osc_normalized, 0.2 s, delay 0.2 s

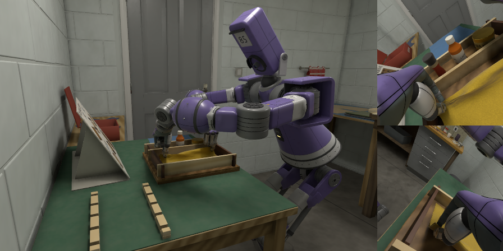R 375 10 62, 0 0 -100, -12 99 0, 0, tips 15 39 123, 17 53 124, 6 45 63, -10 43 56. L 580 34 60, 0 0 -100, -13 99 0, 0, tips 14 -39 123, 17 -54 124, 6 -45 62, -10 -43 56. Base. Camera 697 925 395, -23 -94 -23, -97 23 1

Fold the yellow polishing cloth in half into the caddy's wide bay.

[0.003, -0.005, -0.001, 0.000, 0.000, 0.000, 1.00, 0.000, 0.000, 0.000, 0.000, 0.000, 0.000, 0.000, 0.000, 0.000, 0.000, 0.000, 0.000, 0.000, 0.000, 0.000, 0.000, 0.000, 0.000, 1.00, 0.000, 0.000, 0.000, 0.000, 0.000, 0.000, 0.000, 0.000, 0.000, 0.000, 0.000, 0.000, 0.000, 0.000, 0.000]
